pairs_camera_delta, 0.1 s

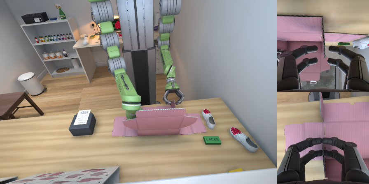R -9 161 775, 8 47 88, 100 -6 -6, 0, tips 19 -8 130, 18 5 130, -18 8 130, -18 -7 130. L 228 80 836, 3 93 -37, 100 -6 -7, 25, tips 19 21 131, 18 -20 130, -18 -21 130, -18 21 130. Base. Camera 683, -9 -76 -64

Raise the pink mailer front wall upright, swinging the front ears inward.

R: position x=+0 y=+0 z=+2 rotation rx=+0.2 ry=+0.0 rz=+0.0 thumb thumb_x=+0 thumb_y=+1 thumb_z=-1 index index_x=+0 index_y=-3 index_z=-2 middle middle_x=+0 middle_y=-4 middle_z=-1 ring ring_x=+0 ring_y=+4 ring_z=-2 | L: position x=+0 y=+14 z=+15 rotation rx=-4.1 ry=+0.4 rz=+0.1 grip=-6 thumb thumb_x=+0 thumb_y=-5 thumb_z=+0 index index_x=+0 index_y=+3 index_z=+0 middle middle_x=+0 middle_y=+3 middle_z=+0 ring ring_x=+0 ring_y=-3 ring_z=+0 | base forward=+0 left=+0 turn_left=+0.0
